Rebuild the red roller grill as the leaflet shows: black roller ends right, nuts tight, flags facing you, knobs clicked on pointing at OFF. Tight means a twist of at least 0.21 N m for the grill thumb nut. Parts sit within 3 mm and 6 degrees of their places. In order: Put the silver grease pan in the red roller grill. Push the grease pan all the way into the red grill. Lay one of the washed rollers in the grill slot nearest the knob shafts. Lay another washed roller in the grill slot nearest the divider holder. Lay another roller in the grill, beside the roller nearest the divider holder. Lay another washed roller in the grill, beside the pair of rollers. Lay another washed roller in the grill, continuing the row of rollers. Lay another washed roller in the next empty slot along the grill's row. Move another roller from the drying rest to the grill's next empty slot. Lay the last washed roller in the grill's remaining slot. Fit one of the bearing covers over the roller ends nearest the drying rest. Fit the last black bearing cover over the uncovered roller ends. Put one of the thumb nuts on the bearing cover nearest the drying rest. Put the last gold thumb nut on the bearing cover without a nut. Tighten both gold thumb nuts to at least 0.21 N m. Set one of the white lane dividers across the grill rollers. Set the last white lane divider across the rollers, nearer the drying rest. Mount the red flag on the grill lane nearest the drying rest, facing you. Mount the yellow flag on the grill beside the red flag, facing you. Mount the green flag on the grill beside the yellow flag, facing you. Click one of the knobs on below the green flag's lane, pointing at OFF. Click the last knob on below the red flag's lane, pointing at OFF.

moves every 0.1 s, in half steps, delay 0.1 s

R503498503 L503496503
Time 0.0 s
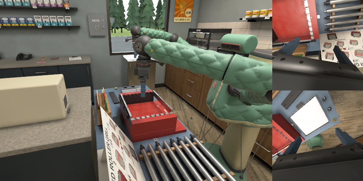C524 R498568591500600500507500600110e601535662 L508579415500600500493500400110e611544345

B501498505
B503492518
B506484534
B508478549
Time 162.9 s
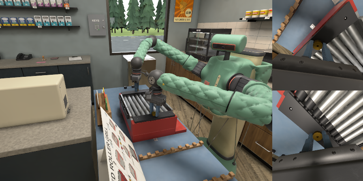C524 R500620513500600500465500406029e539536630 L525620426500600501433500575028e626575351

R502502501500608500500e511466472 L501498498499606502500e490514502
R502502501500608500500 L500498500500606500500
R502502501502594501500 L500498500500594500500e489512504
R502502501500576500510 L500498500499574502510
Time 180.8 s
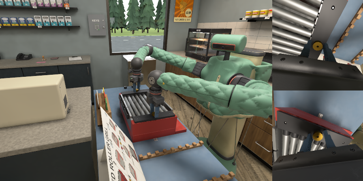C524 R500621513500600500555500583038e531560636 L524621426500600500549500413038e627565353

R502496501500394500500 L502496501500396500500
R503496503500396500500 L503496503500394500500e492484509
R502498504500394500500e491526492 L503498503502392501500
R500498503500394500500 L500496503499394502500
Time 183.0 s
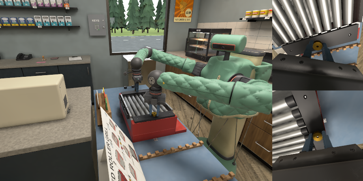C524 R500621513500600500488500599029e530564636 L524620426500600500594500465028e628562353

R502498501500606500500 L502496501500608500500
R503498500500606500500 L502496501500604500500e485518502
R503498500500608500500 L500496503500606500500
R503498500500606500500e502480486 L500496503500606500500e486518501
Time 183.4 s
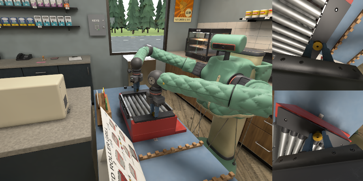C524 R500621513500600500556500583029e532559636 L524621426500600500548500412028e627565353

R503498500500606500500 L500496503500608500500
R503498500500608500500 L500496503500608500500e489518501
R501498498500608500500e502478483 L502496504500608500500
R501498498500606500500 L502496504500608500500
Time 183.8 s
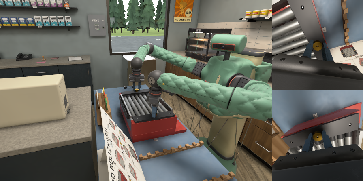C524 R500621513500600500600500507029e533554635 L524621426500600500461500408028e627568352

R500498500500606500500 L502496504500608500500e487516502
R502498501500608500500 L502496504500608500500
R502498501499608502500e502478483 L502496504500608500500e487516502
R502498501499608502500 L502496504500608500500
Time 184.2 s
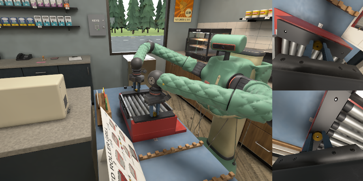C524 R500621513500600500574500433028e535548634 L524621426500600500406500465028e626571352

R502498501500608500500e504474480 L502496504500608500500e487516502
R502498501500608500500 L502496504500608500500
R502498501500606500500 L502496504500606500500e490512502
R502498501500606500500 L502496504500606500500
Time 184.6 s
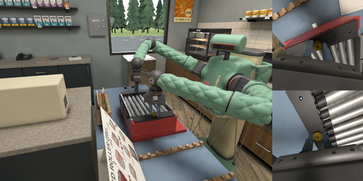C524 R500621513500600500501500400028e537541632 L524621426500600500411500545028e626574351

R502498501500608500500e507470477 L503496505500608500500
R502498501500606500500 L503496505500606500500
R502498501500606500500 L505496504500608500500e489514504
R502498501500604500500 L503496503500604500500
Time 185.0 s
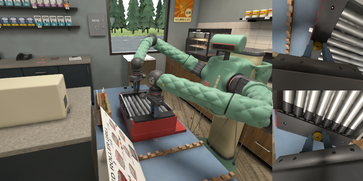C524 R500621513500600500435500424028e540534630 L524621426500600500461500592028e625577351

R502498501500590500500e507470471 L503496503500590500500e489512504
R502498501500570500510 L503496503500570500510
R502498501500544500500 L503496503500544500500
hold
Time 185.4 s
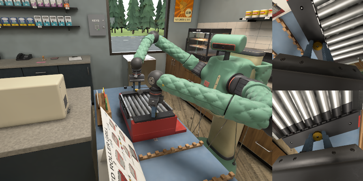C524 R500621513500600500400500490034e544526626 L524621426500600500537500593028e625578351

hold
hold
hold
hold
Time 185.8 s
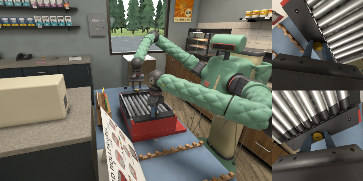C524 R500621513500600500400500498038e544526626 L524621426500600500545500589028e625579351

L502498504500500500500
hold
R500498503500482500500 L500498503500482500500
R502498501500454500500 L502496501500452500500e489498506
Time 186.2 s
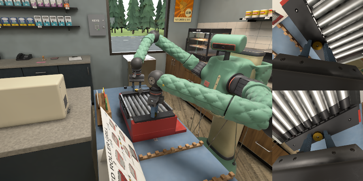C524 R500621513500600500400500498038e544526626 L524621426500600500545500589038e625579351

R502498501500426500500 L503496503500426500500
R502498504500406500500 L503496503500406500500e492490506
R502498504499398502500 L500496503500396500500
R502498501499392502500e478542504 L500496503500392500500
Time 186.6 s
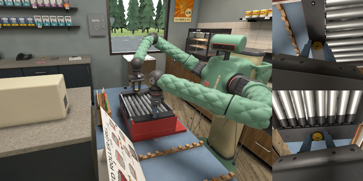C524 R500621513500600500414500449038e541532628 L525621426500600500495500600038e625577351

R502498501500392500500 L502498501500394500500
R502496501500392500500 L503496500500392500500e492490506
R503498503500394500500 L502496501500394500500
R503496503500394500500e482538500 L502496504500394500500e489490506
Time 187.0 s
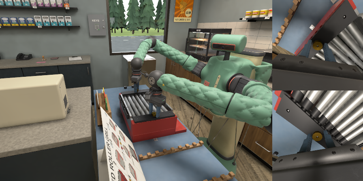C524 R500621513500600500478500402038e538540631 L524621426500600500424500564038e626575351

R500498503500392500500 L502498504500392500500
R502498501500394500500e484536497 L502496501500392500500e488492505
R502500501499394502500 L502496501501394498500
R502498501499394502500e484534497 L503496503500394500500e491490508
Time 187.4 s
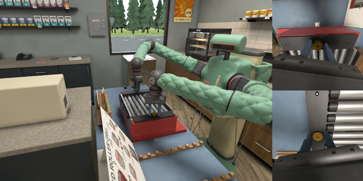C524 R500621513500600500556500417038e535547633 L524621426500600500401500488038e626572351

R502498504500394500500 L502498501500394500500
R502496501500392500500e486532495 L502496501500392500500e491490508
R502498501500392500500 L502496501500392500500
R502498501500400500500 L502494504500398500500e492490506
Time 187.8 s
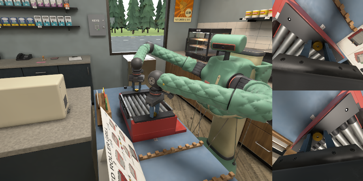C524 R500621513500600500599500484038e534553635 L524621426500600500440500420038e627569352

R502498501500410500500 L503498503500410500500
R502496501500434500462e491516492 L502496501500434500461
R503498503500464500500 L502496501500464500500
hold
